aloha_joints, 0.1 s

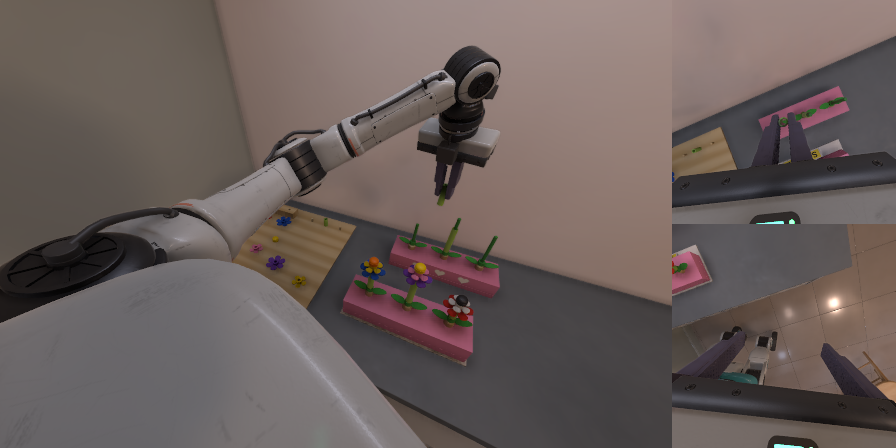R joints -29 130 54 112 128 -92 51, 366 -246 339, 0 0 -100, 0 -100 0, 128. L joints 80 35 -54 78 59 -103 42, 625 278 254, 34 6 -94, 19 -98 0, 14. Torso joints 392. Base. Head 51 40. Camera 124 66 551, 48 60 -64, 78 -63 0
[1.396, 0.613, -0.935, 1.366, 1.030, -1.801, 0.738, 0.11, -0.506, 2.273, 0.950, 1.954, 2.241, -1.602, 0.886, 1.00, 0.392, 0.000, 0.000, 0.000, 0.891, 0.693]

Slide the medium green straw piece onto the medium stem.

[1.445, 0.467, -0.961, 1.239, 0.998, -1.788, 0.721, 0.09, -0.506, 2.272, 0.950, 1.954, 2.241, -1.602, 0.885, 1.00, 0.391, 0.000, 0.000, 0.000, 0.891, 0.693]
